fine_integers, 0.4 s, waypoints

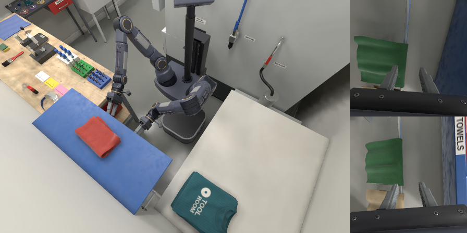R 585 -179 1175, 89 32 -31, 31 5 95, 42. L 599 8 1092, 100 -6 -7, 7 1 100, 44. Base. Camera 704 421 2055, -33 -26 -91, -56 83 -3
58538,-17904,117537,12735,17007,12818,4248,59932,837,109211,12822,12204,11206,4447,0,0,0

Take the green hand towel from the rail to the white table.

70098,-17593,106123,11320,13272,13309,4248,70256,315,106079,12163,11997,12040,4447,4,1,0
